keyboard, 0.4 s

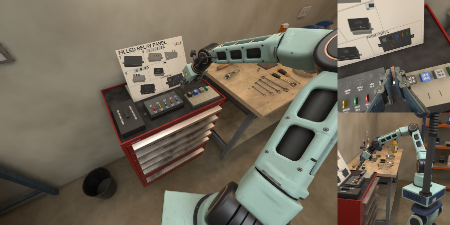R 85 489 641, -25 84 47, 88 0 47, 7. Camera 609, 0 76 65, 100 0 0

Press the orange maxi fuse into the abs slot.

> a64 f10 s25 q1 x7
